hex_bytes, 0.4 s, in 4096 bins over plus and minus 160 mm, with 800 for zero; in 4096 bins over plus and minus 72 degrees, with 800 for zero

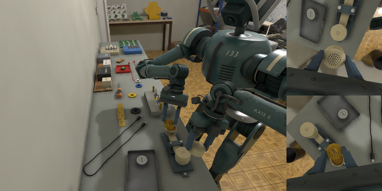R 108 498 593, -17 91 -38, -92 0 40, 41. L 178 471 424, -26 96 -12, 95 28 16, 57. Base. Camera 629, -1 53 85, 100 1 0

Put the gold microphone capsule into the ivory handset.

61C7D6871800800800FC880080080080080080092B800800800
